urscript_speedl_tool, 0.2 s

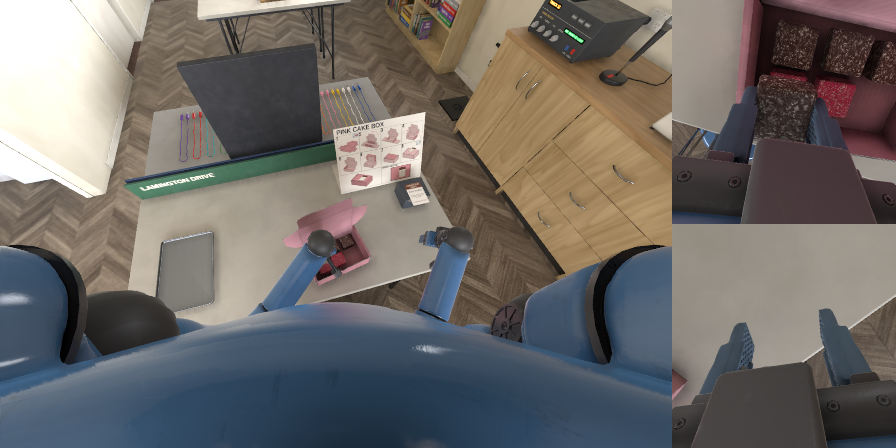R 357 779 322, 9 93 36, 97 0 -24, 61. L -59 796 267, -9 99 15, 90 1 43, 45. Base. Head 0 63. Camera 919, 0 89 45, 100 0 0

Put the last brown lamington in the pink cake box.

speedl(in_tool([0.000, 0.000, 0.000, 0.00, 0.00, 0.00]), a=5) # right
rq_move(89) # right
speedl(in_tool([-0.032, 0.227, 0.000, -0.03, 0.12, 0.03]), a=5) # left
rq_move(133) # left
set_base([0.000, 0.000, 0.00])
set_head([0.00, 0.00])
